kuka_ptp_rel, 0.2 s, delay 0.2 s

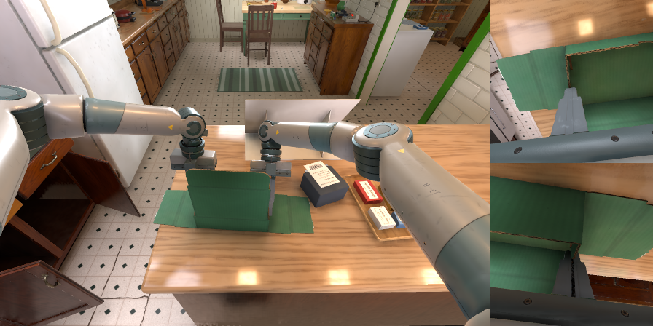R joints 80 6 -112 53 -53 97 43, 549 -42 44, -69 0 -73, 0 -100 0, 2. L joints 91 33 -111 95 -81 76 59, 576 190 71, -20 1 -98, 0 -100 -1, 0. Torso joints 851. Base. Camera 138 7 666, 71 5 -70, 7 -100 0

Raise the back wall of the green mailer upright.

R: PTP_REL {A1 -0.01, A2 -0.03, A3 0.00, A4 -0.09, A5 0.00, A6 0.04, A7 -0.05}
R: GRIP(0.5)
L: PTP_REL {A1 -0.02, A2 -0.05, A3 0.01, A4 -0.04, A5 0.01, A6 0.01, A7 0.02}
